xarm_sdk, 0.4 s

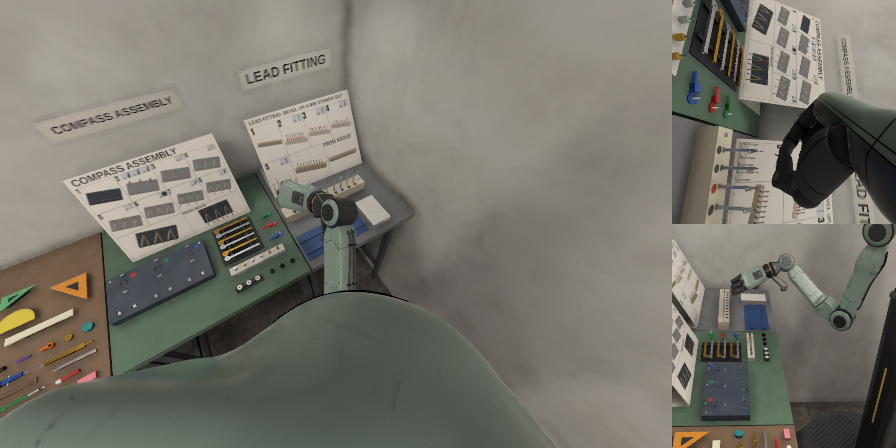R 574 273 956, 73 25 -64, -16 97 19, 0, tips 23 48 129, 26 61 130, 8 53 80, -13 50 71. Base. Head 14 56. Camera 99 18 1564, 54 14 -83, 25 -97 0
arm.set_servo_cartesian([573.6, 272.9, 956.3, 163.2, 48.0, 176.7])
arm.set_gripper_position(0)
arm.move_thumb(22.6, 48.0, 128.8)
arm.move_index(25.7, 61.3, 130.4)
arm.move_middle(8.3, 52.7, 79.8)
arm.move_ring(-13.3, 50.4, 70.8)
base.move(0.0, 0.0, 0.0)
head.move(14.3, 56.2)

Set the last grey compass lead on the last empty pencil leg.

arm.set_servo_cartesian([573.6, 272.9, 930.4, 163.3, 47.9, 176.8])
arm.move_thumb(24.1, 51.2, 127.5)
arm.move_index(26.3, 57.5, 128.1)
arm.move_middle(8.3, 52.7, 79.1)
arm.move_ring(-13.3, 50.4, 70.9)
